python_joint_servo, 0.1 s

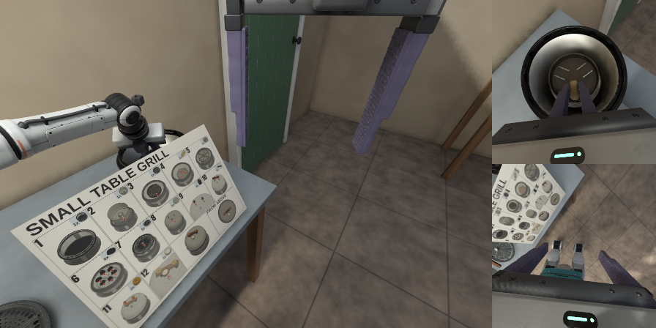R joints 138 16 -99 86 -44 99 -111, 371 -35 419, 0 0 -100, 0 -100 0, 128. L joints 87 42 -96 63 71 -61 47, 694 381 110, 45 15 -88, 32 -95 0, 23. Torso joints 330. Base. Camera 155 9 549, 77 8 -63, 10 -99 0
right.servo_j([2.413, 0.273, -1.732, 1.493, -0.771, 1.719, -1.929])
right.gripper.move(0.128)
left.servo_j([1.518, 0.728, -1.672, 1.106, 1.239, -1.070, 0.820])
left.gripper.move(0.023)
torso.move(0.330)
base.move(0.000, 0.000, 0.000)

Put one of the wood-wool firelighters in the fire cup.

right.servo_j([2.412, 0.272, -1.733, 1.490, -0.772, 1.720, -1.930])
left.servo_j([1.487, 0.718, -1.672, 1.088, 1.228, -1.043, 0.825])
left.gripper.move(0.017)
